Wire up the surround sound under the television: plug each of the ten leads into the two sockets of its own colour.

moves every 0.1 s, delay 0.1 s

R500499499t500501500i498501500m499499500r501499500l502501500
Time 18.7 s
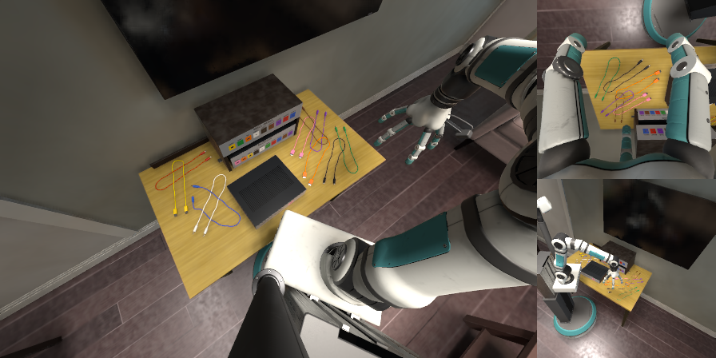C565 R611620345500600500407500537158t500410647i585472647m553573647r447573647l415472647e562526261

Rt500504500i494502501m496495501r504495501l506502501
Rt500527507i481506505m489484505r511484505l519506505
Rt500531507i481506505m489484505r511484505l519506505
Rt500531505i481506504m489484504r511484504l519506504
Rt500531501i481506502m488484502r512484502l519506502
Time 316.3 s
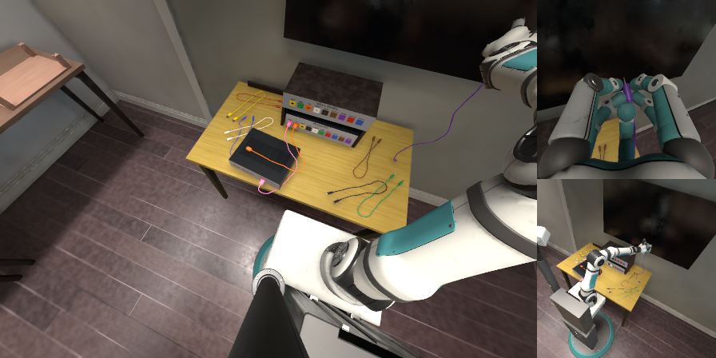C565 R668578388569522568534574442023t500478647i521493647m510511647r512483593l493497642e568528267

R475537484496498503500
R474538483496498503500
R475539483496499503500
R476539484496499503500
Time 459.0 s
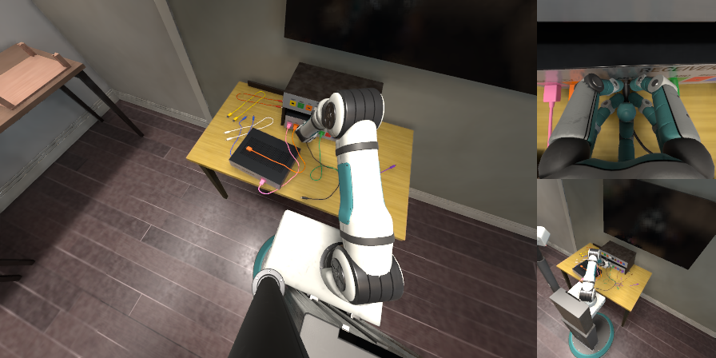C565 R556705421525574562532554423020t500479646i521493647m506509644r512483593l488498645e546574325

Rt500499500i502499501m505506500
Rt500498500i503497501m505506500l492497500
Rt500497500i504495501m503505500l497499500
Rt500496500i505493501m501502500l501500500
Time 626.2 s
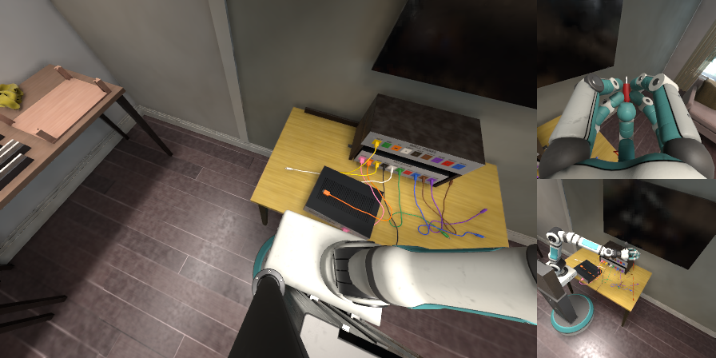C565 R735553261595510529515566426020t500478647i522493646m510506645r512483593l491495643e576528246

R499505499
R499505500
R499505500
R499504500500499501500
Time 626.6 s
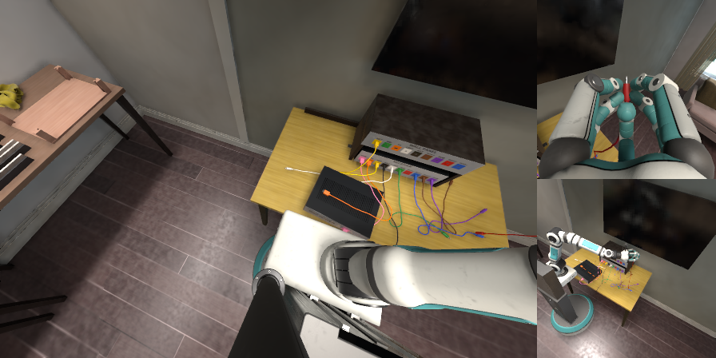C565 R735555260595512529515565426020t500478647i522493646m510506645r512483593l491495643e576528245

R499504500
R499504500
R499503500499500500500
hold
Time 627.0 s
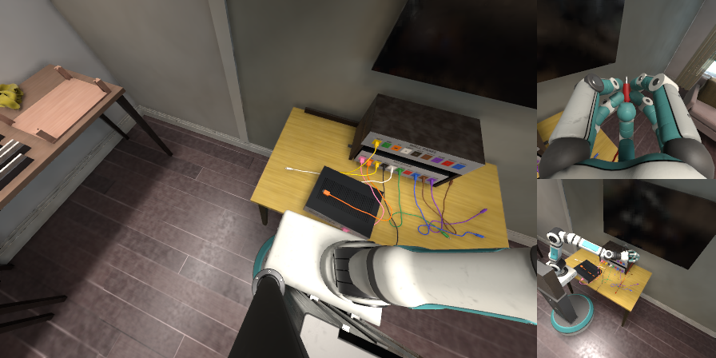C565 R735558260594513530515565426020t500478647i522493646m510506645r512483593l491495643e577528245

hold
hold
hold
R498499500
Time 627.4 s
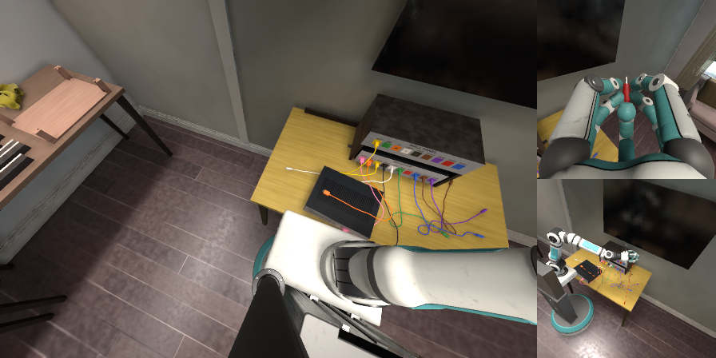C565 R736558260594513530515565425020t500478647i522493646m510506645r512483593l491495643e577528245

R497499501
hold
hold
hold
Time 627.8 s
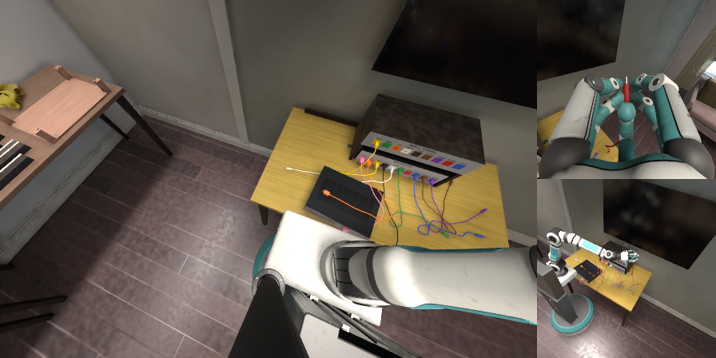C565 R735558260594513530515565425020t500478647i522493646m510506645r512483593l491495643e576528245

hold
hold
hold
R499502500
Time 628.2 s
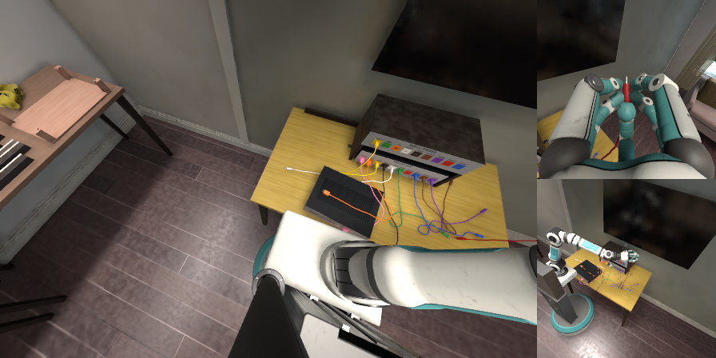C565 R735558260594513530515565425020t500478647i522493646m510506645r512483593l491495643e576528245

R499504500500499501500
R499505500
R498505500
R498505500
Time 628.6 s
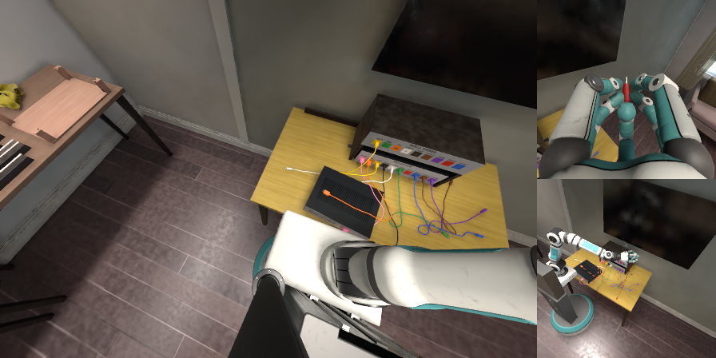C565 R735560260594514531515565425020t500478647i522493646m510506645r512483593l491495643e577528245

R498504500500499501500
R499505500
R499505500
R498507501499499501500
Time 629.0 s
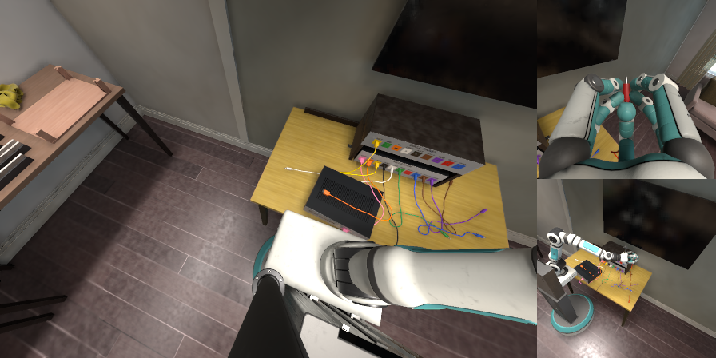C565 R735562260594515532515565426020t500478647i522493646m510506645r512483593l491495643e577528245

R497508501
R497510500500499501500
R497511501500498501500
R495515502499498502500
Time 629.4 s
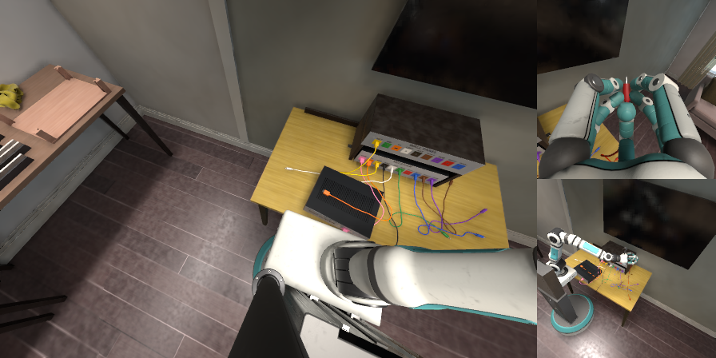C565 R734566261593516533515565425020t500478647i522493646m510506645r512483593l491495643e578528245

R493520503499497503500
R489526506499496503500
R486532508499496504500
R481535511498495505500
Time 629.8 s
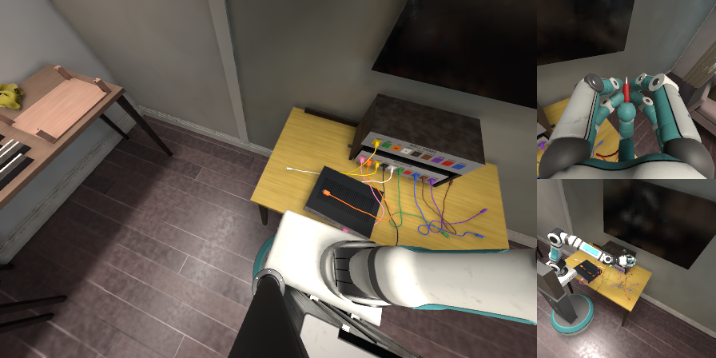C565 R730577263590520537516564425020t500478647i522493646m510506645r512483593l491495643e578528245

R477537513498494505500
R475537513498493505500
R473536514498493506500
R473535514498494506500
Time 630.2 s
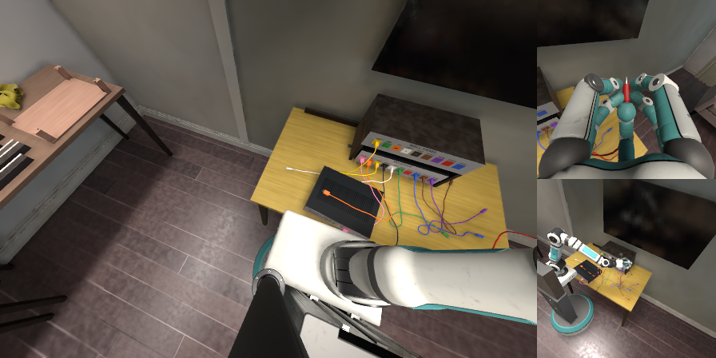C565 R720593268585528545518563425020t500478647i522493646m510506645r512483593l491495643e577528245

R473535514498494505500
R474537512498494505500
R475538511498495506500
R477539510498495506500
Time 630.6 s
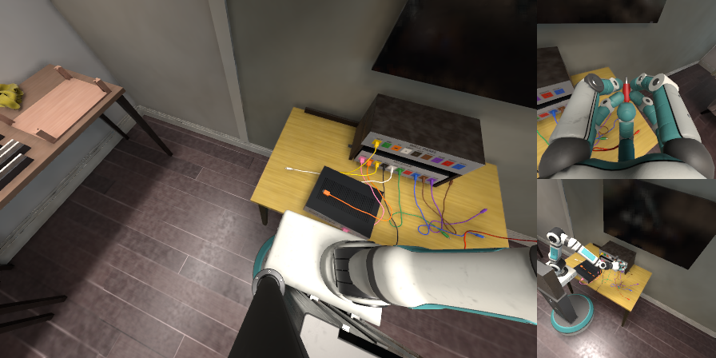C565 R709610274578536551520563425020t500478647i522493646m510506645r512483593l491495643e577528245

R478540510498494506500
R479541510497494506500
R481537510497495506500
R488523507
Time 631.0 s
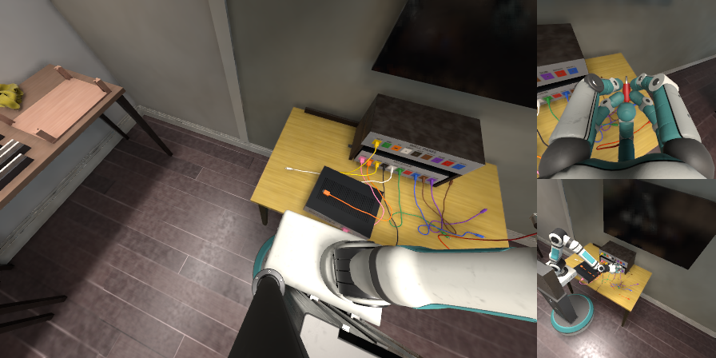C565 R699628279571545555520561424020t500478647i522493646m510506645r512483593l491495643e582529246

hold
R498500500
hold
R498502501500499501500
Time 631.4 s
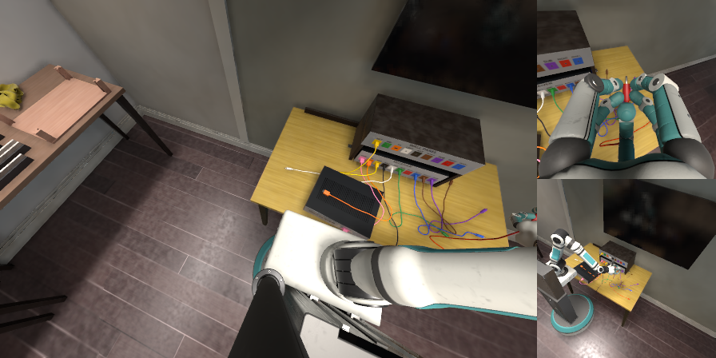C565 R697632280569547556520561424020t500478647i522493646m510506645r512483593l491495643e583530246

R492516507499497503500
R485532513498496505500
R482538518498495506500
R482538520498494506500
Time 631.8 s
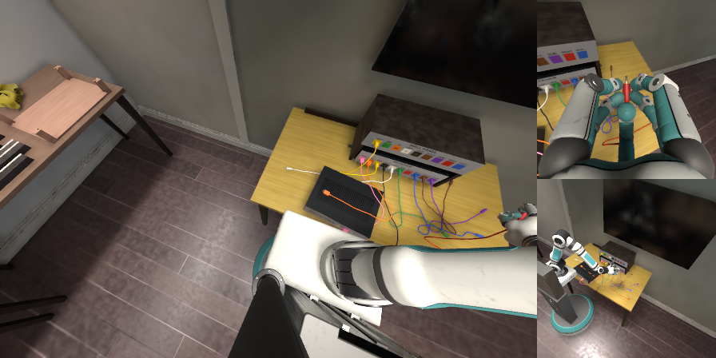C565 R693641284564551558520561423020t500478647i522493646m510506645r512483593l491495643e588532247

R483536523498493505500
R485535526498493505500
R486534529498493505500
R487533531498493505500
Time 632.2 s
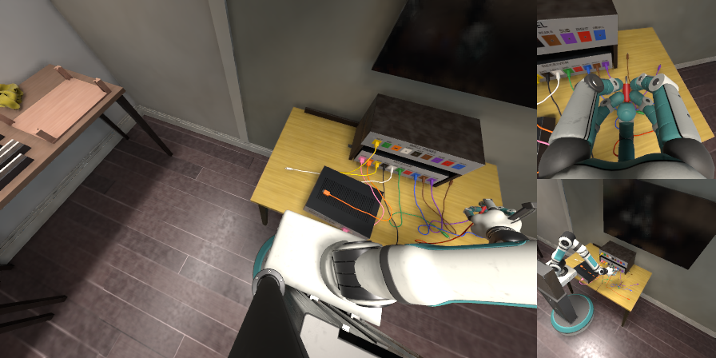C565 R685658295553558562523560424020t500478647i522493646m510506645r512483593l491495643e598537251

R488531532498493505500
R488531532499493504500
R489530533499494504500
R489530533498494504500
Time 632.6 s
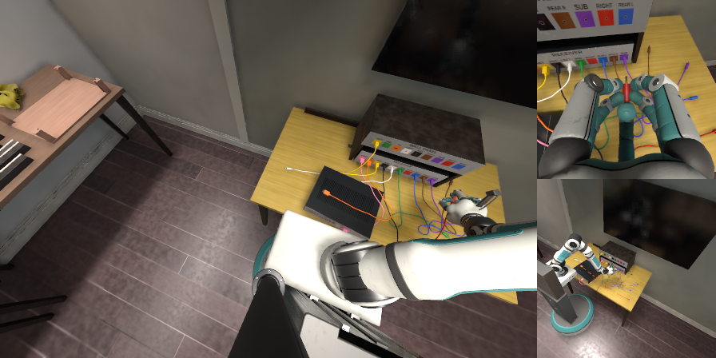C565 R680672309542563565527560425020t500478647i522493646m510506645r512483593l491495643e607544259

R490530534498494503500
R490531533498494503500
R491531533498494503500
R492530533499495503500
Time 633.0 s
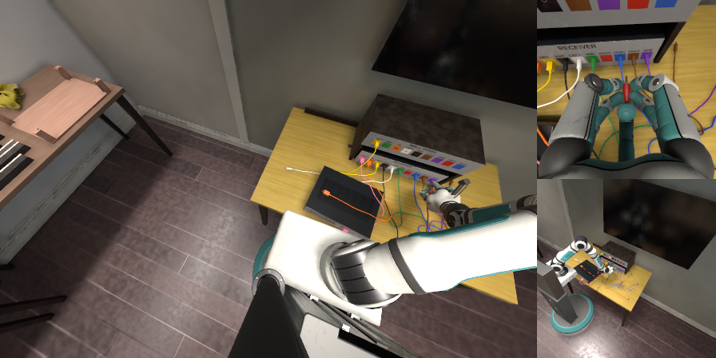C565 R676686324533567567531559425020t500478647i522493646m510506645r512483593l491495643e615554269

R494530533499496502500
R496530531499496501500
R499527527499497501500
R501521520
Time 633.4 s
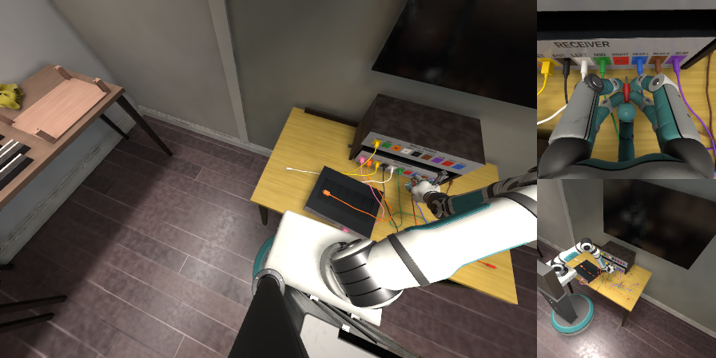C565 R674700339526569567534559426020t500478647i522493646m510506645r512483593l491495643e620565279

R501510510
R500502503
hold
hold
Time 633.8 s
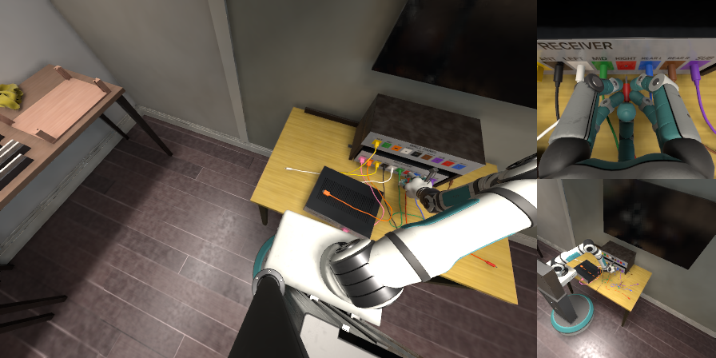C565 R674705343526569567534559426020t500478647i522493646m510506645r512483593l491495643e621568281

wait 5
R500498498
hold
R499499499
hold
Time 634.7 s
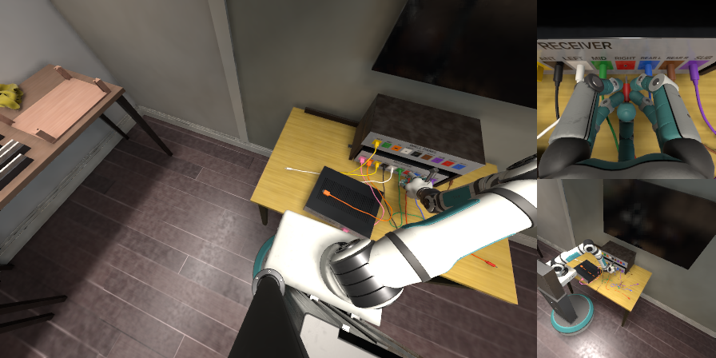C565 R674704343526569567534559426020t500478647i522493646m510506645r512483593l491495643e621568281

hold
R501500508494500502500
R503501515489501504500
R504499514491502502500
R502498507
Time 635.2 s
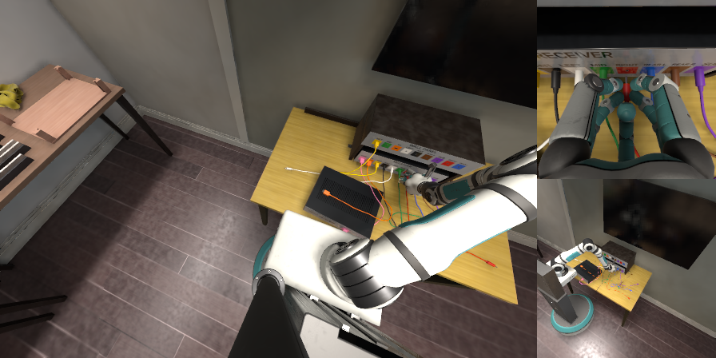C565 R675705347524577559531551420020t500478647i522493646m510506645r512483593l491495643e618568285

R501498504
R502499504
hold
hold
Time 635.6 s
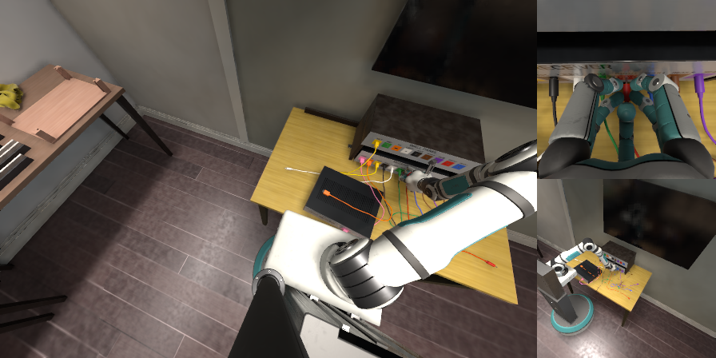C565 R676705349525577558531551420020t500478647i522493646m510506645r512483593l490495643e618568286

hold
hold
hold
R500499503
R502499506
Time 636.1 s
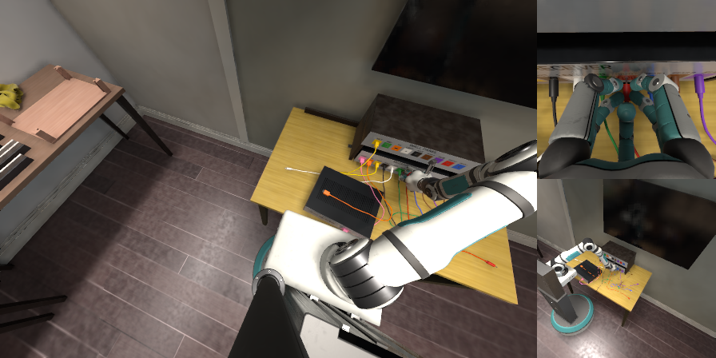C565 R676705349525577558530551420020t500478647i522493646m509507645r512483593l490496643e618568286

R503498508
R503498509
R502498507t500499500i501499502
Rt500498500i502497503
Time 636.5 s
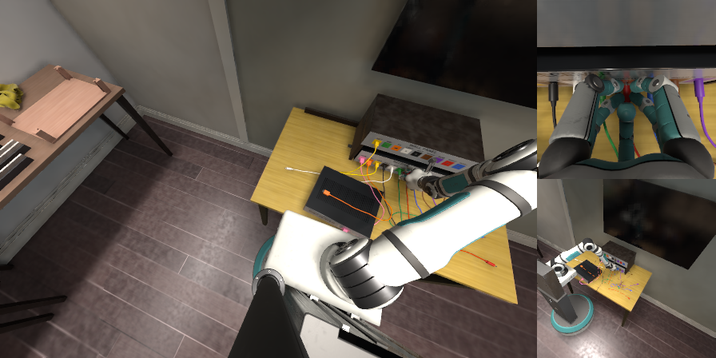C565 R677705351525577558530551419019t500480646i520495645m509508645r512483593l490498643e618569287

R501499504t500497499i503495503
R500500502i505493503
R499500502t500497499i506491503
Rt500499500i507491502
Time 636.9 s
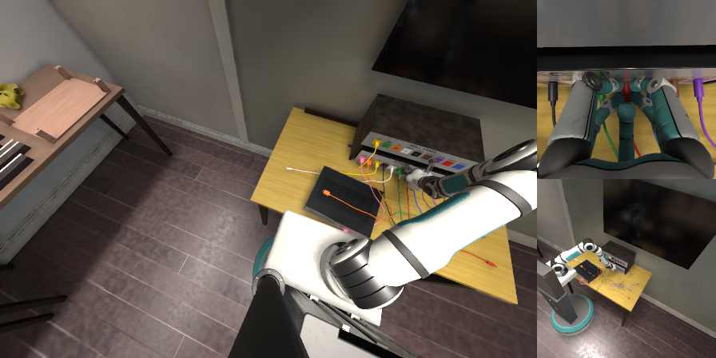C565 R677705350525577558530551419021t500477645i521494647m509507645r512483593l490497643e618569287

R500499503
hold
hold
Rt500501501i501500499m505507500l492498500
hold
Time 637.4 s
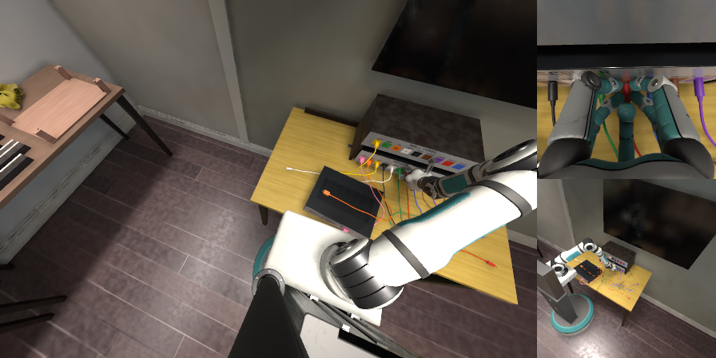C565 R677705350525577558530551419021t500477645i521493647m510507645r512483593l490496643e618569287

hold
Rt500500502i503498502m504505500l492497500
Ri505495503m503505500l493497499
Rt500498503i506493504m503504501l493496499
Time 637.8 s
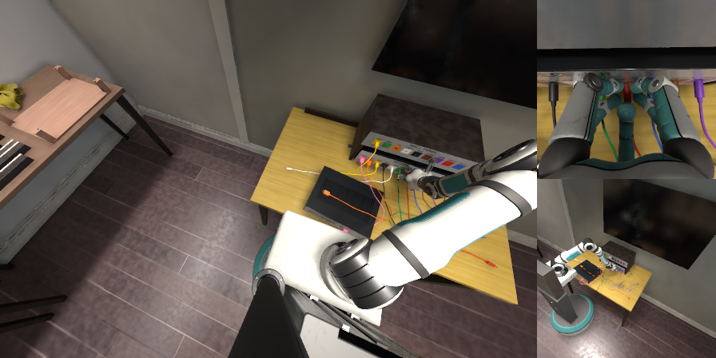C565 R677705351525577559530551420024t500480646i520495645m513512644r512483593l484495641e618569287

hold
hold
Rt500498499i501499500m498499501l502501502
Rt500497498i501498500m496496501l507504501
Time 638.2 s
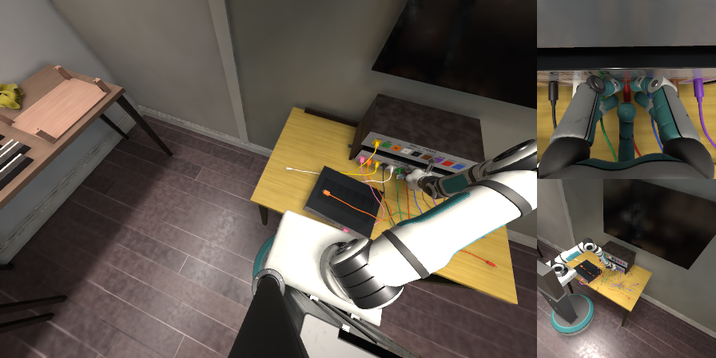C565 R677705351525577558530551420025t500479648i521494647m515513644r512483593l481492639e618569287

Rt500496496m494494500l507505500
Ri503496500m496495500l507505500
Ri505495501m500499500l499500501
R499500500501499500500t500500501i507493502m503503500l496498502
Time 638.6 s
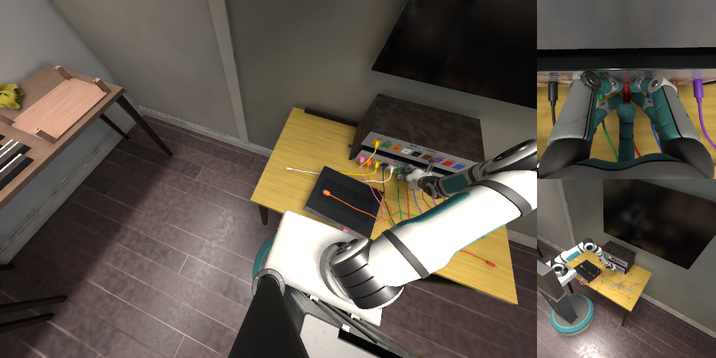C565 R677705351525577558530551420022t500477643i519495645m510509645r512483593l488497641e618569287

R497501492506498498500
R496502485510497496500t500502503i502498502l497498500
R497501487508498497500i499502501l498499501
R499500494m498502502l499500503
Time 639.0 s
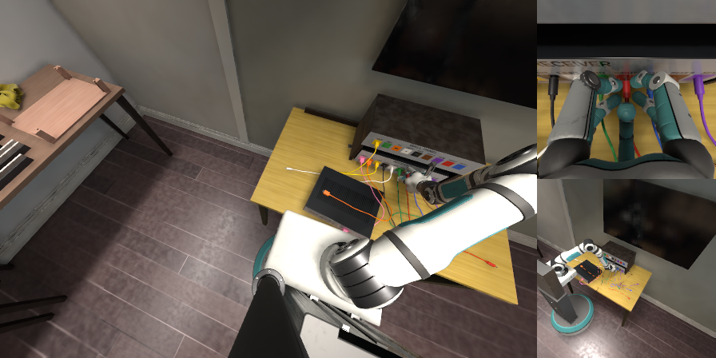C565 R676706347526570566534557426024t500477646i524490647m513510644r512483593l484495642e621570283

Ri498502499l502501502
Rm497502502l503501502
R499499499l501500502
Rl500500502
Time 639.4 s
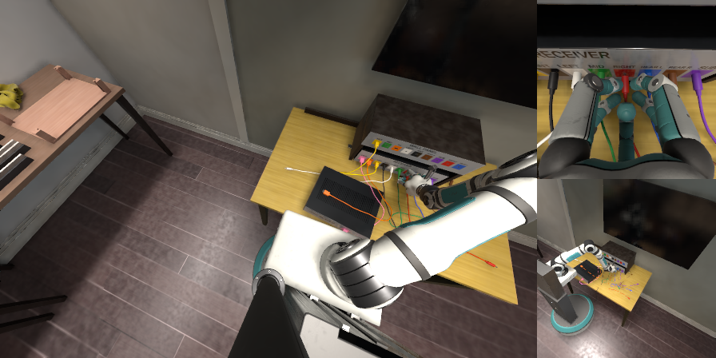C565 R676706347526569567535558427023t500478646i521493647m511511646r512483593l485495645e621570283

hold
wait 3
Rm492492497l510503497
Rm490489492l514505492
Rm490488491l514505492
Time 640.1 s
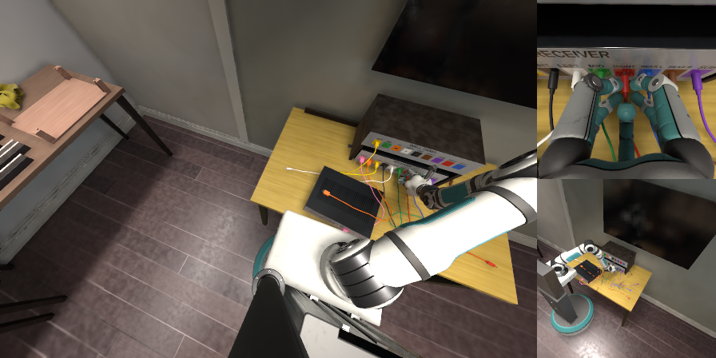C565 R676706346526569567534558426019t500478646i521493646m506507645r512483593l490496645e621570283

Rm490487489l515505489
Rm489489489l514507489
hold
hold
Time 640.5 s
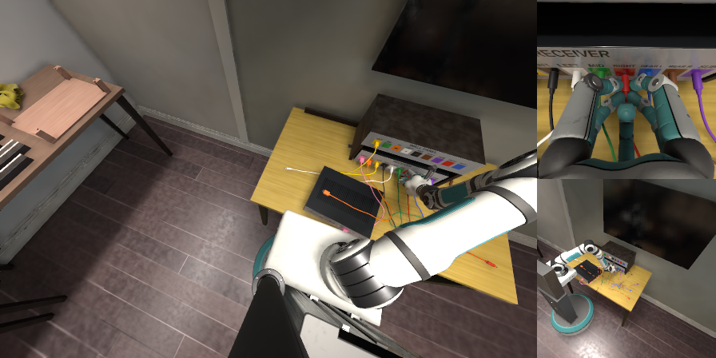C565 R676706346526569567534558426018t500478646i521493646m506505643r512483593l492495643e621570283

Rl513508490
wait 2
R500499502
R500498503
R500498505
R501497507
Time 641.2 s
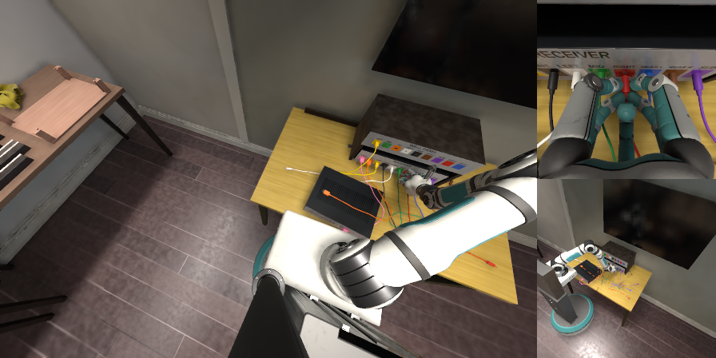C565 R676706347526570567534558426018t500478646i521493646m506506643r512483593l492497643e621570284

R503497509
R504496510
R503496510
R503495510l515502490
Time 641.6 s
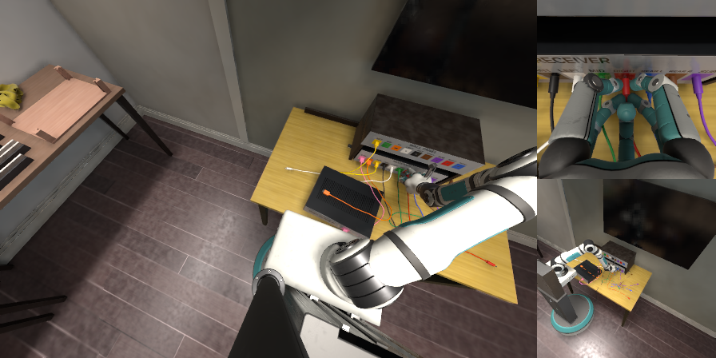C565 R677705349526570567534558426019t500478646i521493646m504509643r512483593l490501643e620570285

R503495509
R503496509501500499500l516502490
hold
hold
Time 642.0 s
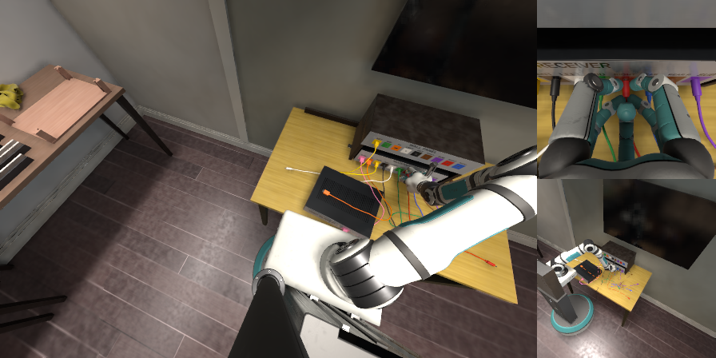C565 R677704350526570566533558426020t500478646i521493646m503510643r512483593l489502643e620570285

hold
R502497507
R501497508
R502497511
R504497514
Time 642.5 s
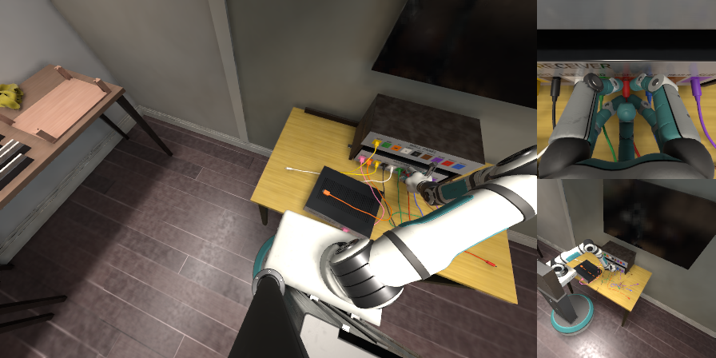C565 R677704350526570566533558426020t500478646i521493646m503511643r512483593l489502643e620570285

hold
hold
hold
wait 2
R501498504
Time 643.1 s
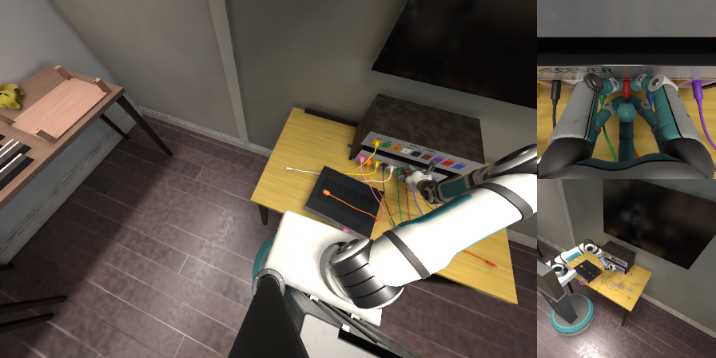C565 R677704351526570566533558425021t500478646i521493646m501512643r512483593l488502643e620570286

R499500498
R498502495
R497501493
R497500495
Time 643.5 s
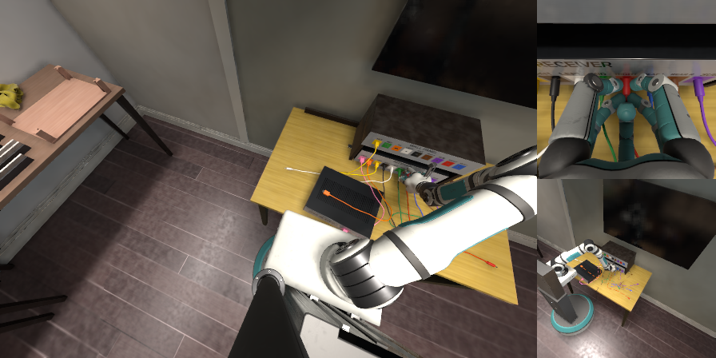C565 R676705348526570567534558426018t500478646i521493646m506506643r512483593l492497643e620570284

Rm489490490l513508490
Rm488491490l512509491
hold
Rm501502499l497500499
Rm505506500l492497500
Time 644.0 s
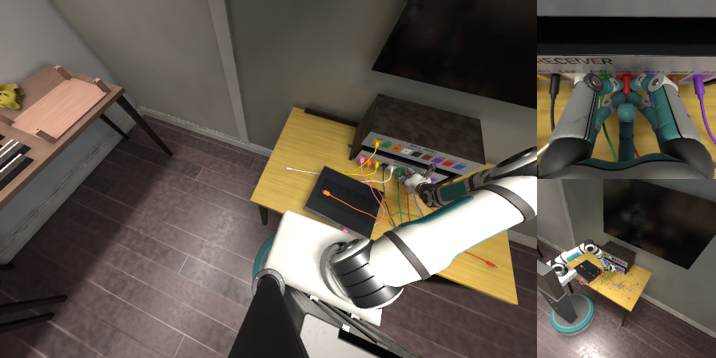C565 R676705348526569567534558426019t500478646i521493646m507506643r512483593l492496643e620570284

Rm505506500
R499499498m505506500l492497500
Rm503506502l495499502
Rm500503503l498501503
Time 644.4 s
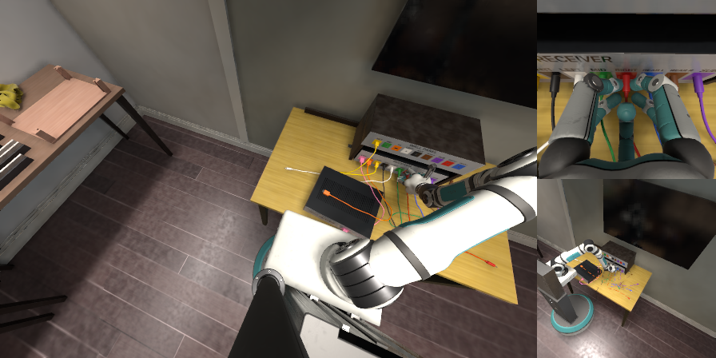C565 R676705348526569567534558426024t500478646i521493646m511512642r512483593l484493642e620570284

Rm498500502l502502502
Rm497499502l502502502
Rm498500502l500501502
Rm499501502
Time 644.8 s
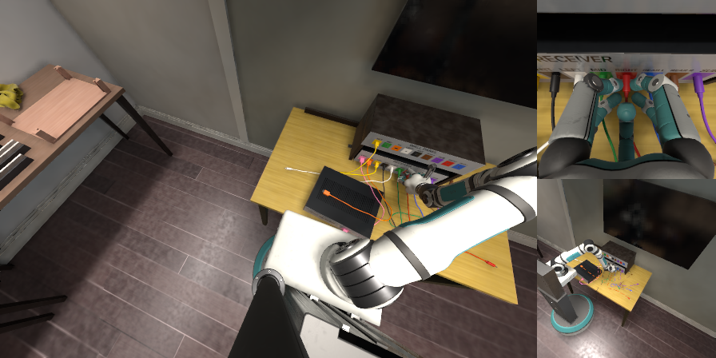C565 R676705348526569567534558426023t500478646i521493646m510512646r512483593l485495646e620570284

hold
hold
R499487491500501501500
R499475480499504502500
R507475467497512506500
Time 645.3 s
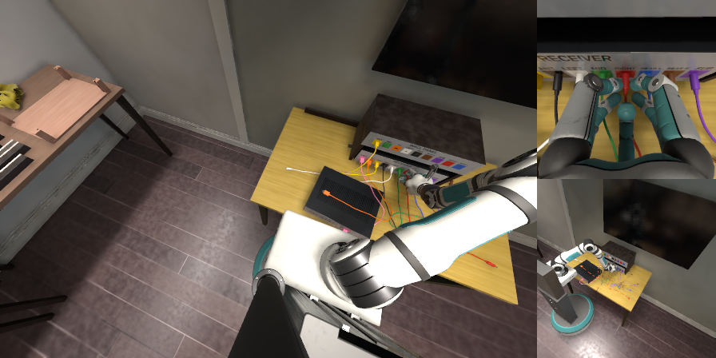C565 R676700344527570566531558425024t500478646i521493646m510513647r512483593l484495646e618565281

R516483459495519510500
R524490457494523511500
R529494458493525510500
R533494460493525507500
